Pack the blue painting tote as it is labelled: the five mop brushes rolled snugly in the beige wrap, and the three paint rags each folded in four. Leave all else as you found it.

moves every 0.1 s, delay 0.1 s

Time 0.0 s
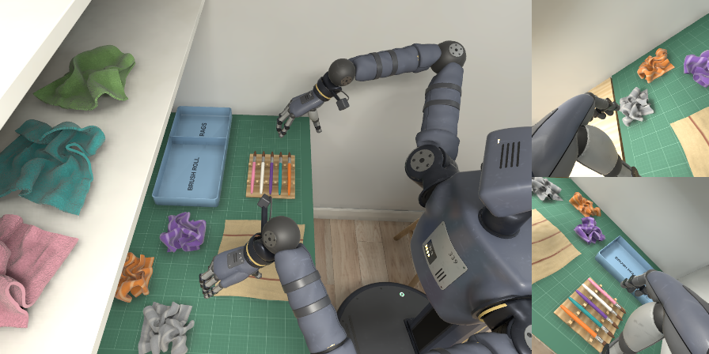C552 R523702460500600500401500488096t515488623i521606624m504606625r487607622l472604602e625652482 L477704341500600500599500512096t515512623i521394624m504394625r487393622l472396602e538684278

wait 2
Ri501500500r500489501l500498501
Ri502500500m501500500r500458494l502476507
Rm502500500r502436467l506446496
Rm502500500r503447447l507438468
Ri501500500r502475452l504460454
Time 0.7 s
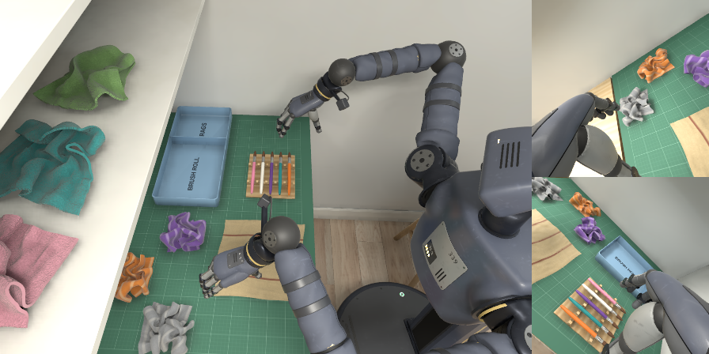C552 R523702460500600500401500488096t515488623i523605624m505606625r488565615l474579609e625652482 L477704341500600500599500512096t515512623i521394624m504394625r487393622l472396602e538684278

hold
Rl501500485
Rt500501500i500498501m500499500r500500498l501500494 Lt500499500i500501500m500501500r500501500
R500503500t500503501i500496501m500498500r500500498l501500496 L503502499500502500500t500496501i500502501r500502500l500501501
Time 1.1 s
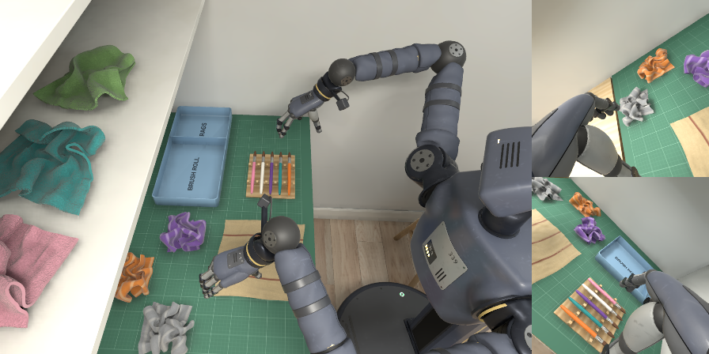C552 R523702460500600500401500488096t515488623i524605624m506606625r490540567l478539564e625652482 L477704341500600500599500512096t515512623i521394624m504394625r487393622l472396602e538684278

R499509500500501500500t500511503i500492502m500494501r500500497 L507506499500506500500t500488503i500506502m500504500r500504500l500503501
R499513500t500505501i500498500m500499500r500500499 L510508498500508500500t500498501i500502501
R499513500500502500500t500513502i500496501m500495500r500500499l500500498 L511509498500508500500i500502500m500501500r500501500l500499499
R498513501t500500499i500499499m500497499r500500501l501500500 L511509498500508500500t499500500m500500501r500502500l500501501
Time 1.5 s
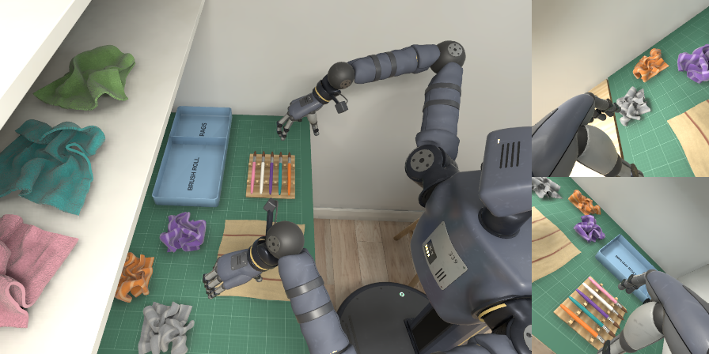C552 R523705460500600500401500489090t515495625i524599626m506602626r490540565l479539560e624652482 L480706341500600500600500505091t515504625i521399626m504397625r488397622l472399603e539687275

R499513501500502500500t500500499i500497500m500496500 L510509499500509500500t500490502i500504501m500502500r500504500l500503502
R499513500t500498499i500498499m500495500l500500501 L510509499500509500500t500497501i500501501m500501500
R499513500500501500500t500505500i500498500 L511509498500508500500t501486502i500508502m500505500r500504500l500504502
R498513501500501500500t500518501i500492501m500491500r500501498l500500498 L510508498500508500500t500503499i500503500m500503500l500499499
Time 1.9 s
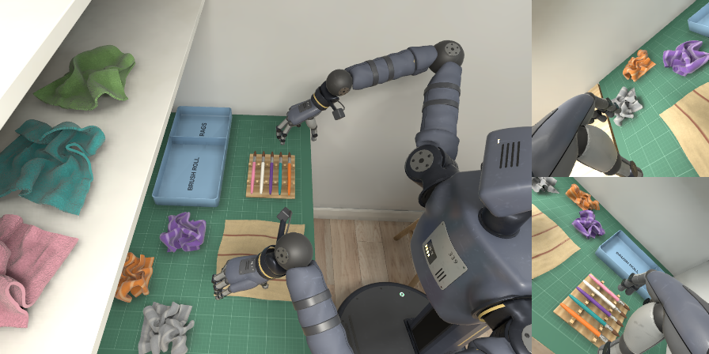C552 R522711460500600500400500491085t515497624i523597626m506598625r490540566l479539560e623652482 L484710340500600500600500492086t515501626i521401626m504398625r488400622l472401605e541690270

R498513501500502500500t500502500i500498500m500499500r500501500l501500500 L510509499500509499500t500502498i500502499m500504500r500503500l500499500
R498514500t500510500i500493500m500494500r500500499l501500499 L510509499500509499500m500504500r500503500l500502501
R499513500500501500500t500497499i500500499r500500501l500500501 L510508498501508500500t500501499i500501499m500504500r500503500l500504502
R499513501500502500500t500501500i500497500 L511509498501508500500t500497500i500503500m500505500r500503500l501505502
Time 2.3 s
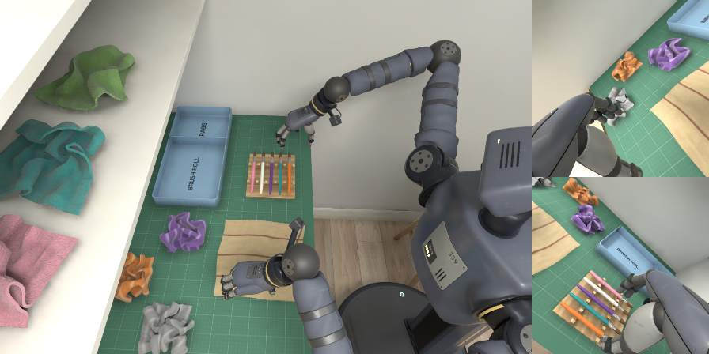C552 R521717460500600500400500493071t515506625i523592626m506593625r490541565l479539559e621652482 L489713340500600500598500479083t515502625i521404626m504402626r488404622l472401605e543694265

R499513501t500502500i500498500m500497500r500500501 L511509498500508500500t500493501m500501500r500504500l501504502
R499513500501501500500t501515499i500491500m500493499r500500498l500500498 L510509498500508500500t500482501i500508501m500504500
R498513501500502500500t500501500i500497500m500496500r500500501l501500500 L510509499500509500500t500498500i500501500m500501500r500504500l500504502
R498513501t500501500i500496500m500495500r500500501 L510509498500509500500t500490500i500506500m500505500
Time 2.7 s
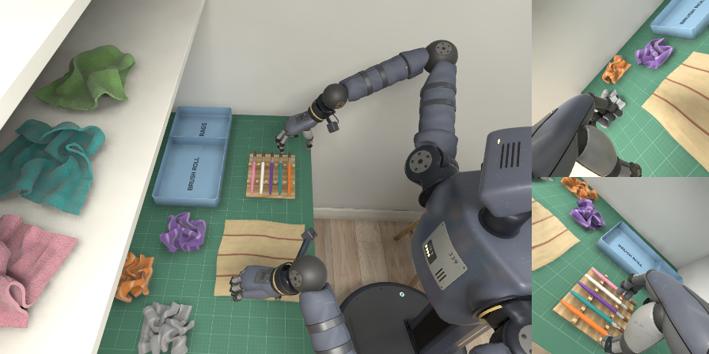C552 R521722461500600500400500495061t515511625i523587626m506587625r490540565l478539559e619652483 L493717339500600500595500468073t515495625i521408626m504406626r488408621l473406607e545698261

R499513501500501500500t500501500i500498500r500500501 L510509498500508500500t500504499i500500499r500503500l500503501
R499513500501502500500t501515498i500492500m500493499r500500498l500500499 L510509498500508500500t500501499i500502500m500505500r500503500l500502501
R499513500t500503500i500495500m501495500r500499500l500500501 L510508499500508500500t500500499i500501500m500502500r500504500l500502501
R498513500500501500500t499501500i500495500m501495500r500500501l500500501 L511509499500508500500t501486499i500508500m500504499l500503500
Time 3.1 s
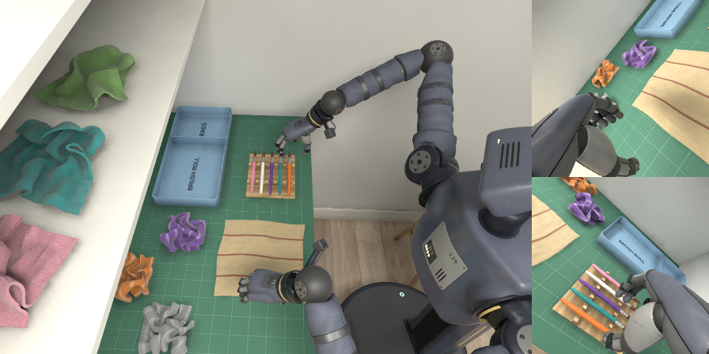C552 R520728461500600500400500498050t516517625i523582626m506581625r490540566l479539559e617653484 L497721338499600500590501456065t515492625i521412626m504411626r488411621l473410609e548701257

R498513501500501501500t499500500m500499500r500500501l500500501 L510509498500508500500t500497500i500501500m500501500r500504500l500504500
R499513501500502501500t500513498i500494499m500495499r500501498l500500498 L510509498500509499500t500488499i500507500m500506500l500503500
R499513501500502500500t500501500i500498500m500499500r500501500l500500499 L510509498500509499500t499504500i500501500m500501500r500501500l499500500
R498513500t501510498i500493499m500493499r500500499l500500499 L511509499500508500500i500504500m500505500r500503500l500502500e507503491
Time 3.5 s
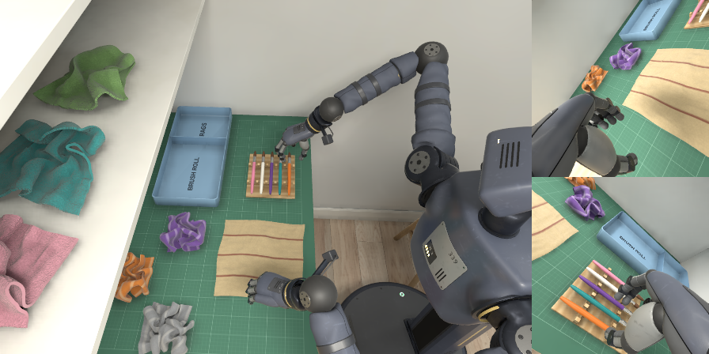C552 R519734461500600500400500500039t515522624i523576625m506577625r490540566l479539560e614655485 L502725337500600500583500445054t515484624i521416626m504414625r488416621l473414609e551704253

R498513500500501500500t500498501i500497500m500498501r500500501l500500501 L511509499500508500500t500504501i500501500m500501500r500501500l500501500
R499513501500502500500t500502501i500496500m500496501 L510509498500508500500t500499500m499500500r500504500l500504500
R499513501500502500500t499500501i500497501m500497501 L510508498500509500500t501489499i500504500m500501500r500505500l500505500
R498513501500502500500t500503500i500496500m500495500 L510508498500509500500t500497500m500504500r500504500l500503500
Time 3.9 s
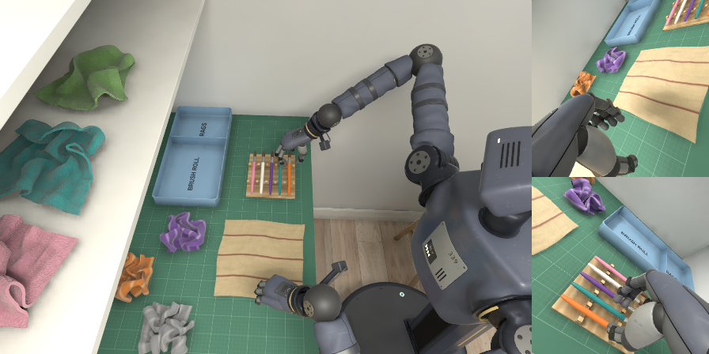C552 R519740462500600500400500502030t515526624i523571625m506572625r490540565l478539559e611658486 L506729337500600500576500435052t515486625i521419626m504418625r488418622l472416609e554706250

R498513501t500503500i500495500m500495500 L510509499501508500500m500505500r500503500l500502500
R499509501500501500500t500501500i500498500m500497500 L508507499500506500500t500501500i500502499m500501500l500501500
R500504500t501511497i500495499m500495498r500500499l501500499 Lt500502500i500501500m500503500
Rt500501500i500499500m500499500r500500501l501500500 Lm500502500
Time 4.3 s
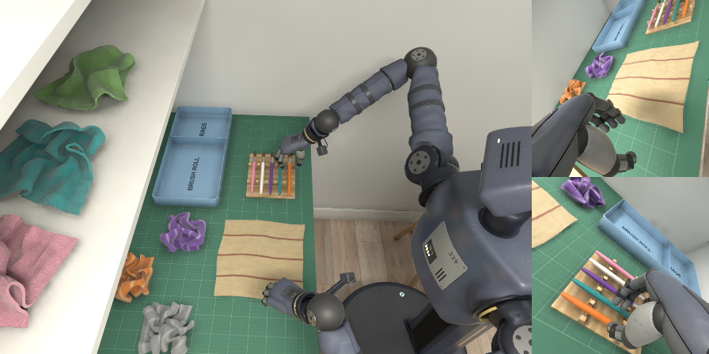C552 R518745462500600500400500505023t515529624i523566625m506567625r490541566l478539560e609661488 L510733336499600500568500426045t515482625i521423626m504421625r488422622l472420609e557708247

Rt501510497i500494498m500495498r500500499l501500499
Rt499495501i500501500m500502501r500500501l500500501
R501506500t500505498i500497499m500497499r500500499l500500499
R502517501t499494502i500502501m500501501r500500501l500500501
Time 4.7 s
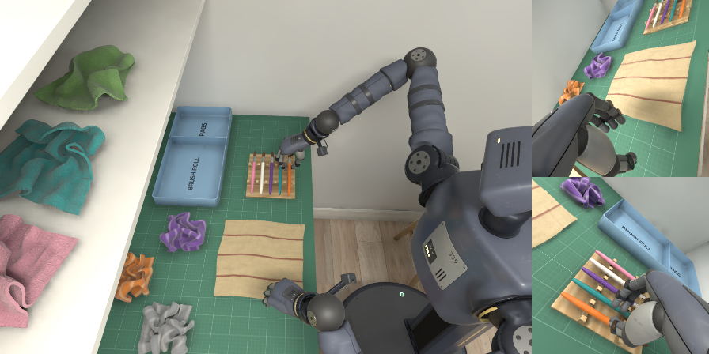C552 R518745462500600500400500505012t516536623i523562624m506563624r490540565l479539559e609661488 L511733336500600500567500426044t515483624i521423626m504423625r488422622l472420609e557708247

R502521501
R501517500
R500512500
R500510500
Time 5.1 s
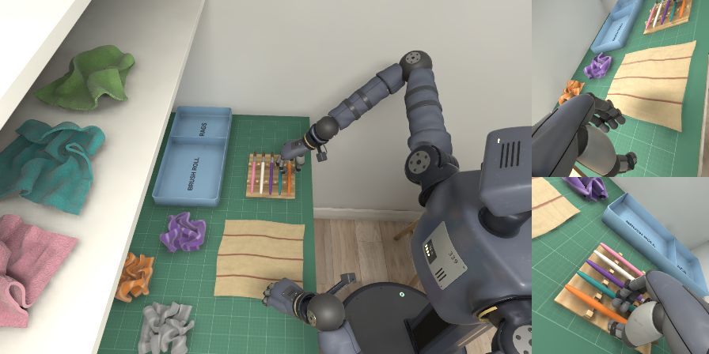C552 R518753462500600499400500505018t515530624i523564625m506564625r490540566l479539560e607665489 L511733336500600500567500426044t515483624i521423626m504423625r488422622l472420609e557708247

R500506500
hold
Rm500501501
hold
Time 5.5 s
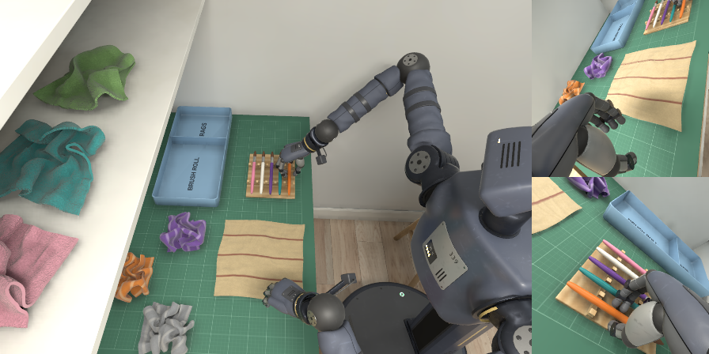C552 R518755462500600500400500505019t515530625i523564625m506564625r490540566l479539560e606666489 L511733336500600500567500426044t515483624i521423626m504423625r488422622l472420609e557708247

Rt500502500
R501502500t500506500i500496500m500495500
hold
Rt500505500i500496500m500495500
Rt500505500i500496500m500495500
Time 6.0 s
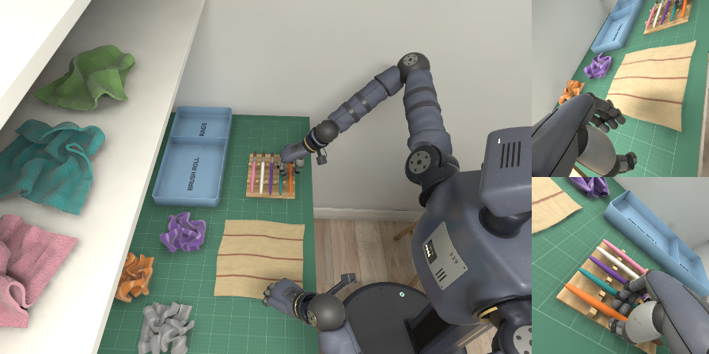C552 R519755462500600500400500505010t515534625i523560625m506559625r490540566l479539560e607666489 L511733336500600500567500426044t515483624i521423626m504423625r488422622l472420609e557708247

Rt500500499i500496500m500501500
Rt500500499i500496500
Rt500505499i500500499m500498499
Rt501510498i500499499m500496499r500500498l500500498
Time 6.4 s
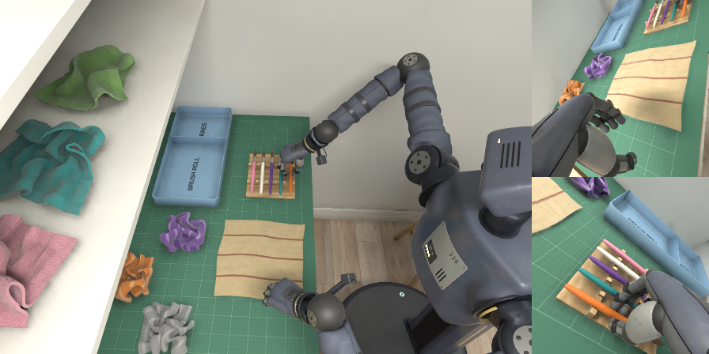C552 R519755462500600500400500505009t515534624i524557626m506559625r490540566l479539560e606666489 L511733336500600500567500426044t515483624i521423626m504423625r488422622l472420609e557708247

Rt501514496i499497498m500494498r500500497
Rt501514496i499495499m499494498l501500497
Rr500500497l501501497
Rm499493497r500500497
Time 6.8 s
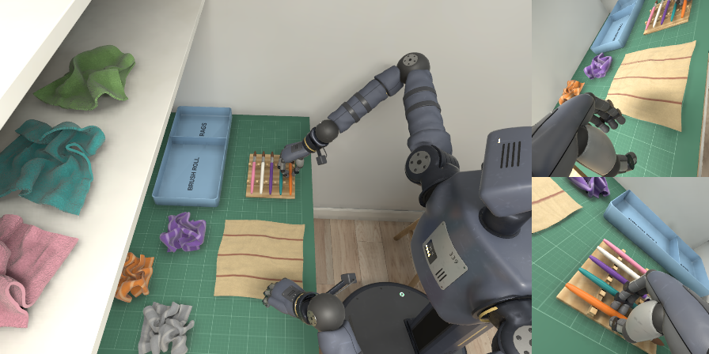C552 R519755462500600500400500505007t515536625i524558625m506558625r490540564l479539558e606666489 L511733336500600500567500426044t515483624i521423626m504423625r488422622l472420609e557708247

Ri499495498l501500497
Rr500500497l500500498
hold
R500495500r500501497l500500498
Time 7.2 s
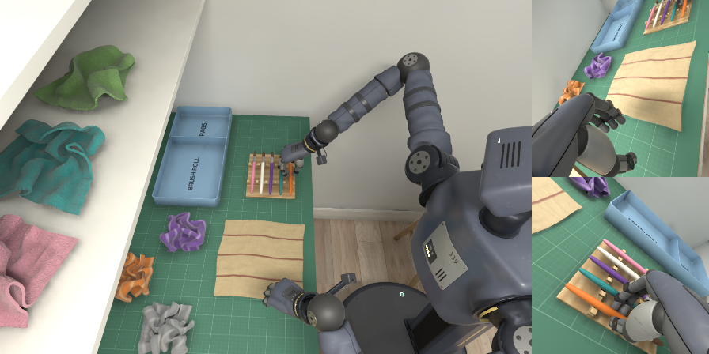C552 R519755462500600500400500505006t515536625i523558625m506558625r490540560l479540554e606666489 L511733336500600500567500426044t515483624i521423626m504423625r488422622l472420609e557708247

R500486500
R499479498r500501497l500501498
R499477494
R498482480
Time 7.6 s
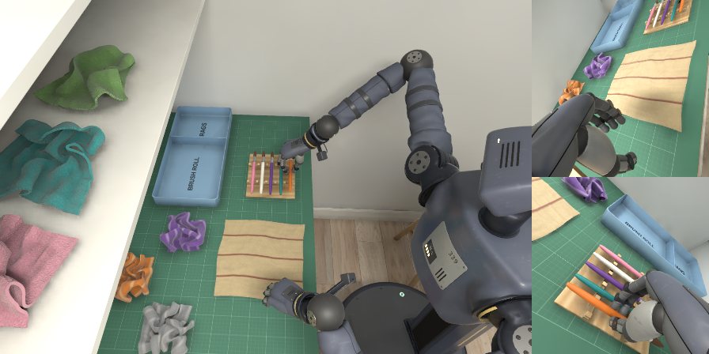C552 R518749462500600500400500505006t515536625i523558625m506558625r490541557l479540552e608663488 L511733336500600500567500426044t515483624i521423626m504423625r488422622l472420609e557708247

R495490464m500494498r499501499l500501499
R493496453
R493499450
R494500450
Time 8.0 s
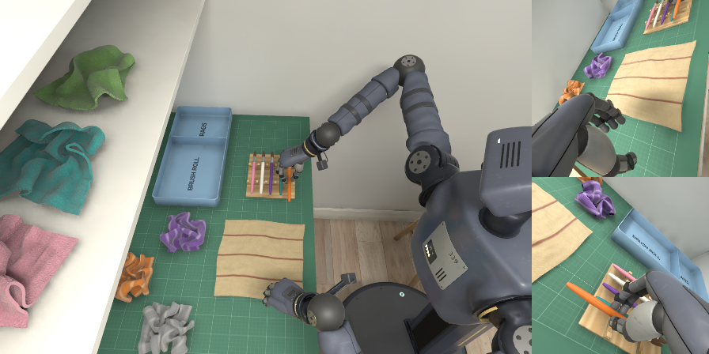C552 R516745446500600500400500505006t515537625i523558625m506558626r490542556l478541551e604669490 L511733336500600500567500426044t515483624i521423626m504423625r488422622l472420609e557708247

R494500450
R494500450
R493500450
R493500450
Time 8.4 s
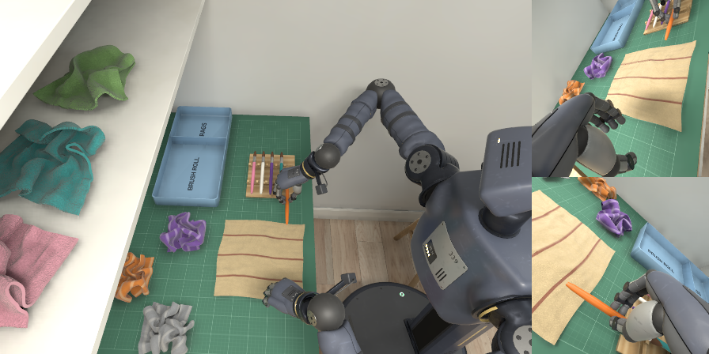C552 R514745424500600500400500505006t515537625i523558625m506558626r490542556l478541551e588690490 L511733336500600500567500426044t515483624i521423626m504423625r488422622l472420609e557708247

R494500450
R495500450
R494500450
R494501449
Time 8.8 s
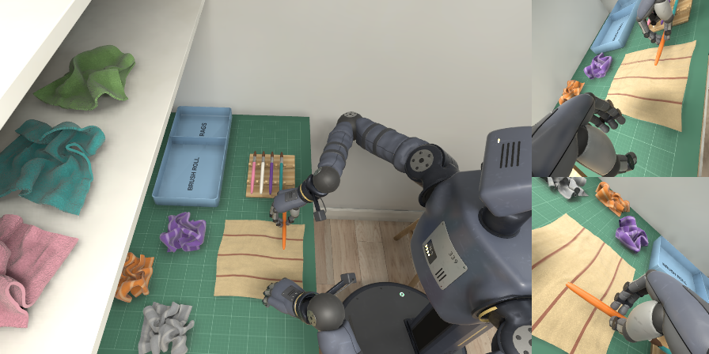C552 R511745402500600500400500505006t515537625i523558625m506558626r490542556l478541551e567713477 L511733336500600500567500426044t515483624i521423626m504423625r488422622l472420609e557708247

R494502449e459522453
R496507459
R497514473
R499519487
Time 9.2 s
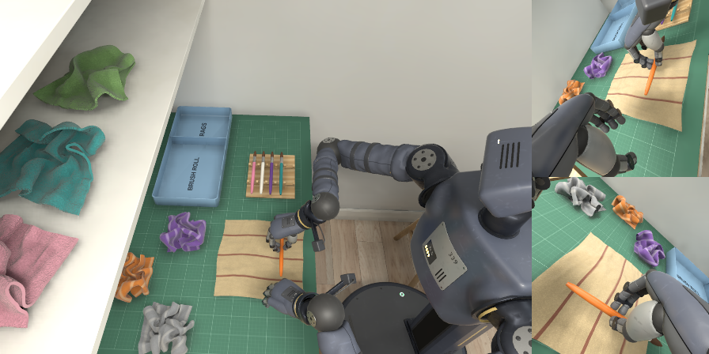C552 R508747383500600500400500505006t515537625i523558625m506558626r490542556l478541551e550724458 L511733336500600500567500426044t515483624i521423626m504423625r488422622l472420609e557708247

R500521496t501512496m499493496r500501500
R500516499
R500507500
hold
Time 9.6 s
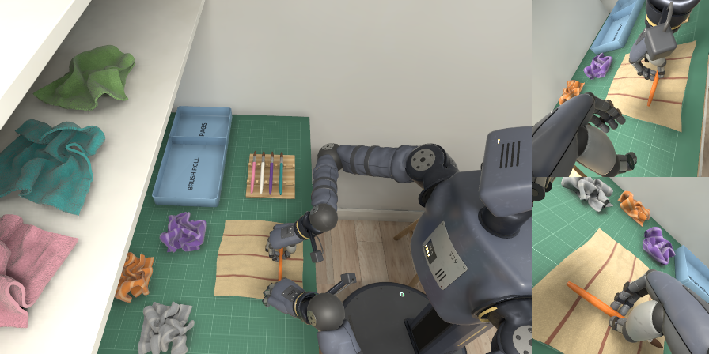C552 R508755381500600500400500505006t515537625i523558625m506557625r490543556l478541551e551728456 L511733336500600500567500426044t515483624i521423626m504423625r488422622l472420609e557708247

hold
R500500501
R500503501
R500507500
R500508500
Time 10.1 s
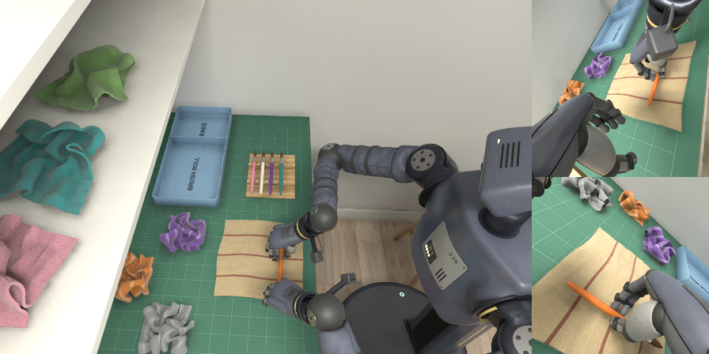C552 R508755381500600500400500505006t515537625i523558625m506557625r490543556l478541551e551728456 L511733336500600500567500426044t515483624i521423626m504423625r488422622l472420609e557708247

R501507500
R501505500
hold
Rm500494498
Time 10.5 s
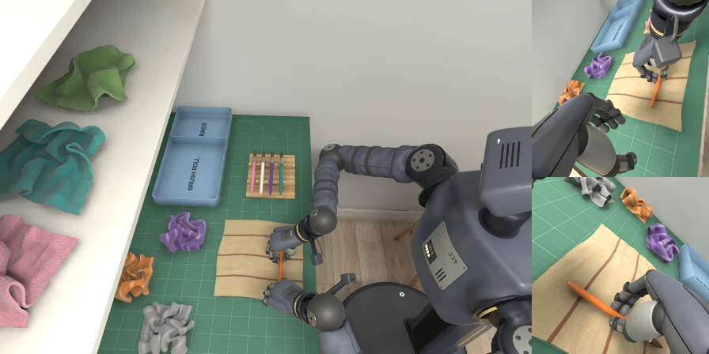C552 R508758381500600500400500505006t515537625i523558625m506557625r490543556l478541551e553729456 L511733336500600500567500426044t515483624i521423626m504423625r488422622l472420609e557708247

hold
Rt501509497i499496499m500496499
Rt500503499i500499500m500498499
Rt500499500i500501500m500500499
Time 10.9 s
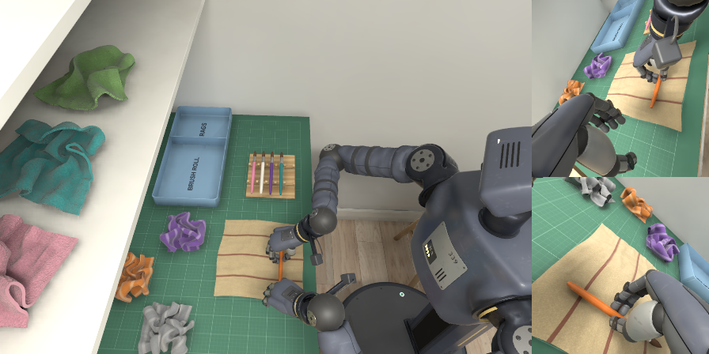C552 R508758381500600500400500505006t515537625i523558625m506558625r490543556l478541551e553729456 L511733336500600500567500426044t515483624i521423626m504423625r488422622l472420609e557708247

Rt500498500i500502500m500502499
Rt500497500i500504500m500504500
Rt500495500i500503500
Rt500495500r500498503l500500503
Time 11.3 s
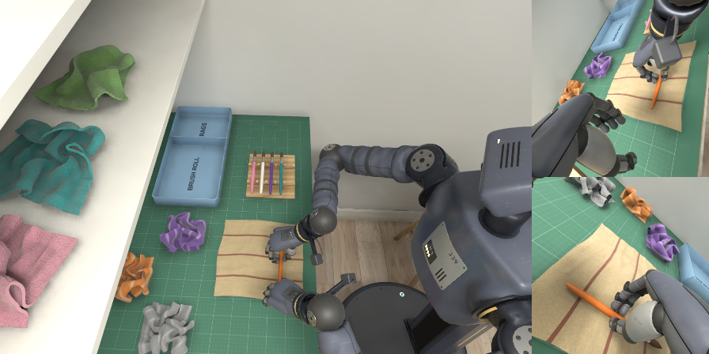C552 R508758381500600500400500505010t515535625i523560625m506559625r490543556l478541551e553729456 L511733336500600500567500426044t515483624i521423626m504423625r488422622l472420609e557708247

Rt500497500i500501500m500502500r500497504l500499503
Rr500498506l501498506
hold
Rr500500503l500500503
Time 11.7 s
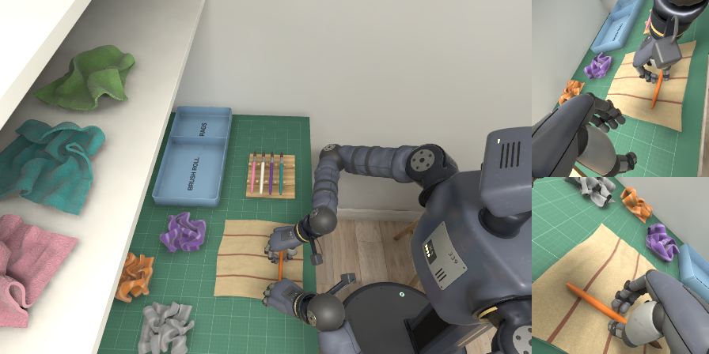C552 R508758381500600500400500505017t515531625i523562625m506562625r490540560l478540554e553729456 L511733336500600500567500426044t515483624i521423626m504423625r488422622l472420609e557708247

Rr500500502l500500502
Rr500500502l500500502
R500498500r500500502
R500488500r500500502
R500477501
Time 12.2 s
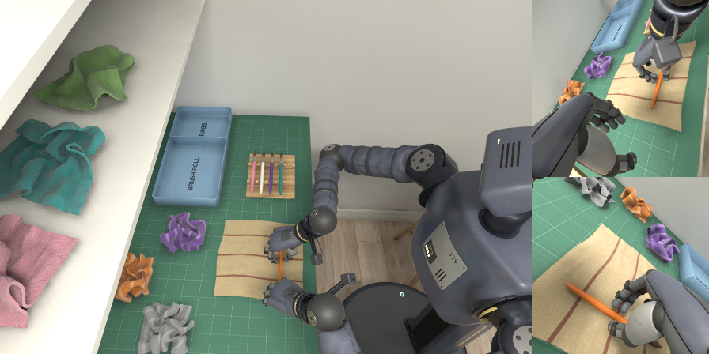C552 R508758381500600500400500505017t515530625i523562625m506563625r490540565l478539559e552729456 L511733336500600500567500426044t515483624i521423626m504423625r488422622l472420609e557708247

R500474506
R500476514
R501485530e513482527
R502494544e527477541
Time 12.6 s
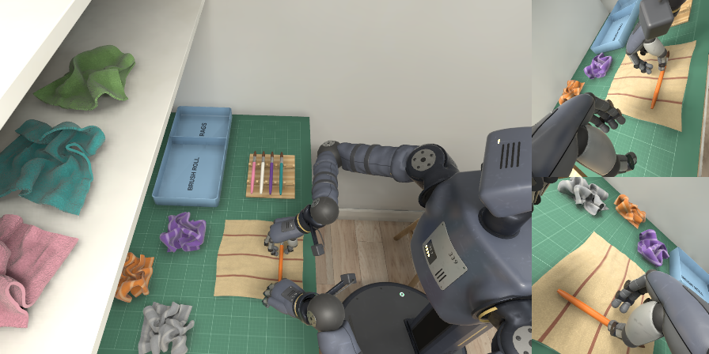C552 R508748384500600500400500505017t515530625i523562625m506563625r490540566l478539559e551725458 L511733336500600500567500426044t515483624i521423626m504423625r488422622l472420609e557708247

R502499550
R502500550
R502500550
R502499550
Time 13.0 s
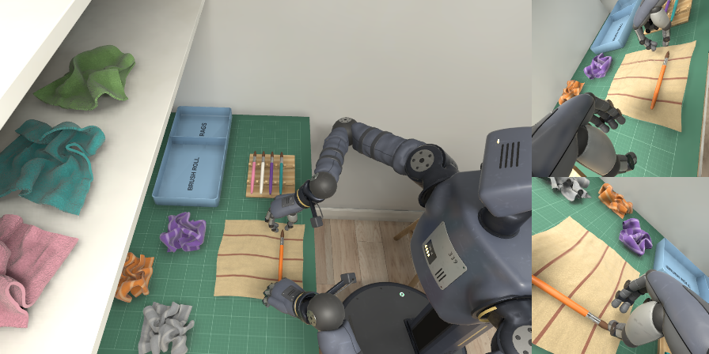C552 R509747404500600500400500505017t515530625i523562625m506563625r490540566l478539559e565715476 L511733336500600500567500426044t515483624i521423626m504423625r488422622l472420609e556708247

R502499550
R502500550
R502500550
R501499549
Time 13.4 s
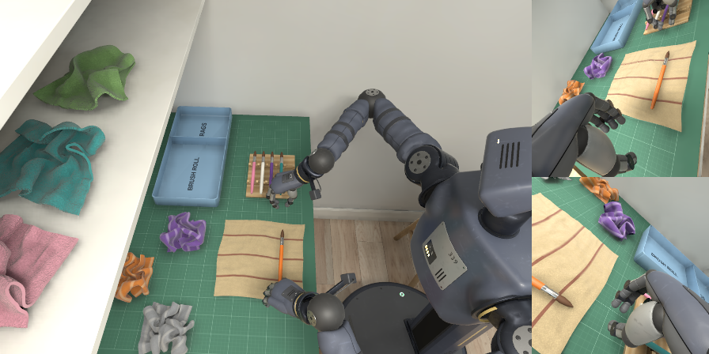C552 R510747426500600500400500505017t515530625i523562625m506563625r490540566l478539559e585695489 L511733336500600500567500426044t515483624i521423626m504423625r488422622l472420609e556708247

R501500550
R502500550
R502500550e524466497
R501502547
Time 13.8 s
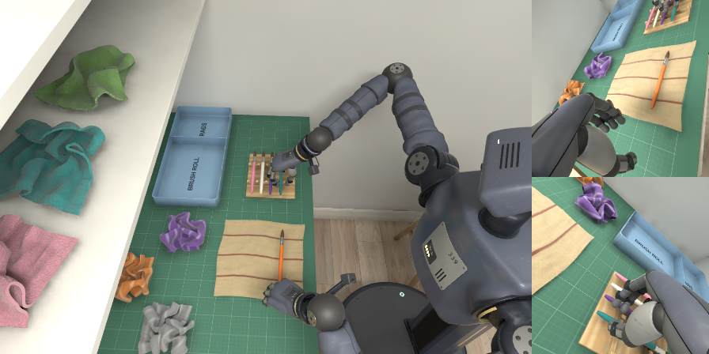C552 R511747448500600500400500505017t515530625i523562625m506563625r490540566l478539559e599674490 L511733336500600500567500426044t515483624i521423626m504423625r488422622l472420609e556708247

R501508533
R501514518
R500511507
hold
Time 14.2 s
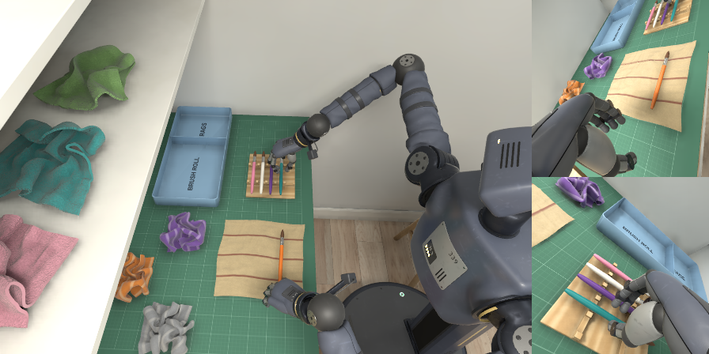C552 R511750462500600499400500505017t515530625i523562625m506563625r490540566l478539559e603668489 L511733336500600500567500426044t515483624i521423626m504423625r488422622l472420609e557708247

hold
hold
hold
R500504500
R500509500
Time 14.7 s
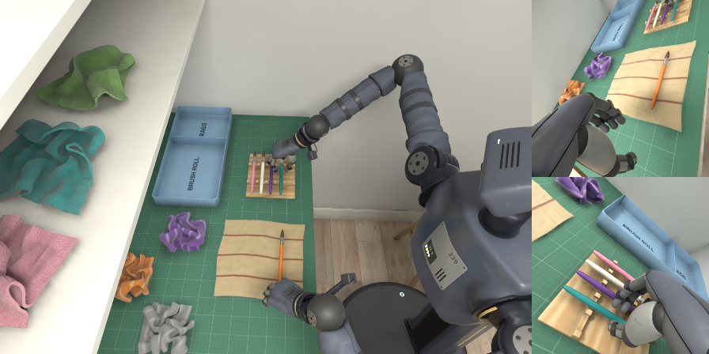C552 R511751463500600500400500505017t515530625i523562625m506563625r490540566l478539559e603668490 L511733336500600500567500426044t515483624i521423626m504423625r488422622l472420609e556708247

R500511500
R499510499
R499506499
R500502500
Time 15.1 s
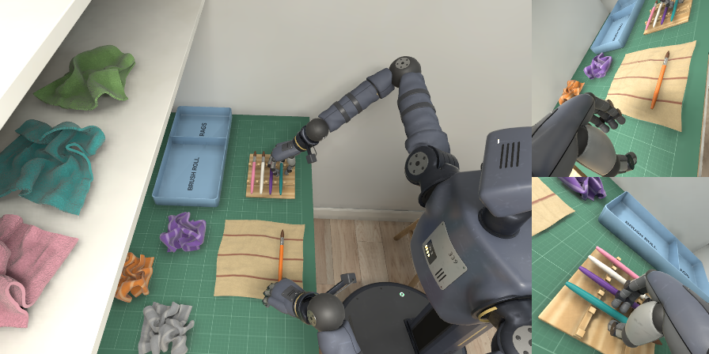C552 R511755463500600500400500505017t515530625i523562625m506563625r490540566l478539559e601670490 L511733336500600500567500426044t515483624i521423626m504423625r488422622l472420609e556708247

hold
hold
Rt500505500i500496500m500497501
Rt500506500m500496500
Rt500506500i500495500m500495500
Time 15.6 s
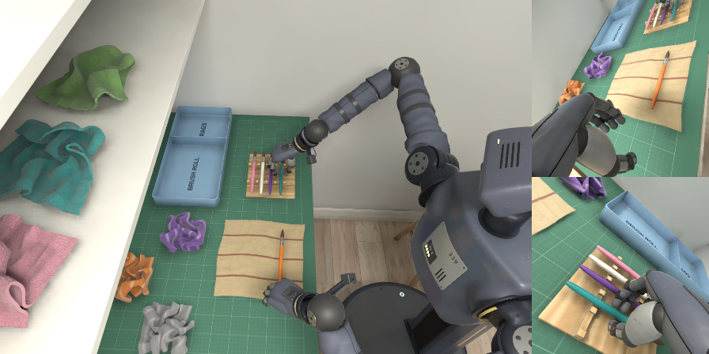C552 R511756463500600500400500505016t515531625i523562625m506562625r490540566l478539559e601671490 L511733336500600500567500426044t515483624i521423626m504423625r488422622l472420609e556708247

Rt500506500i500495500m500494500
Rt501503499i500499500m500499500
Rt501508497i499498499m500497498r500500499l501500499
Rt502512496i499496498m500496497r500500497l501500497
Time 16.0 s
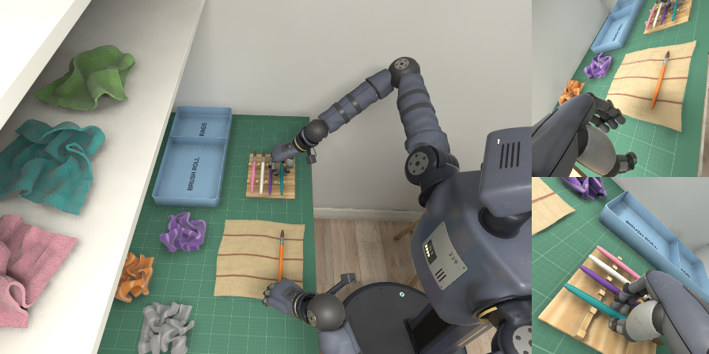C552 R511755463500600500400500505009t515535625i524558626m506559626r490540566l478539559e601670490 L511733336500600500567500426044t515483624i521423626m504423625r488422622l472420609e556708247

Rt501512496i499495498m500495497
Rt501512496i499494498m500494497r500500497
Rr500500497l501500498
Rl501501498
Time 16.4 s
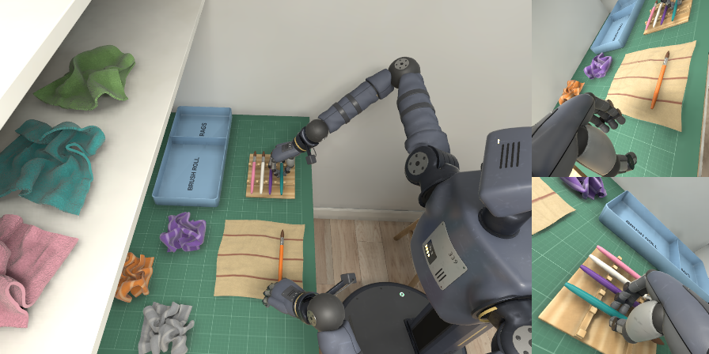C552 R511756463500600500400500505007t515536624i523559625m506559625r490540563l479539556e601671490 L511733336500600500567500426044t515483624i521423626m504423625r488422622l472420609e556708247

Rr500500497l500500498
Rr500501497l500500498
R500499500
R500491500r500501497l500501498
R500482499
